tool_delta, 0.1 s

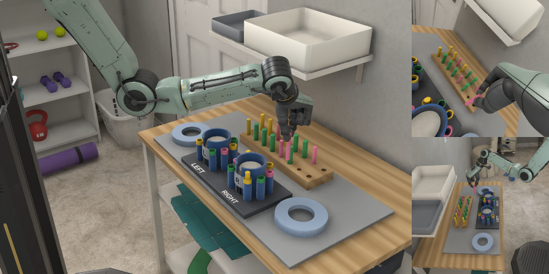R 215 661 1134, 1 100 0, 60 0 80, 0, tips 19 44 148, 22 69 150, 8 53 79, -14 50 71. Base. Camera 857, -2 51 86, 100 4 0

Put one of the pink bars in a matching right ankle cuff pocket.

R510452474501501485500t501510496i502489496m500500498r500501498
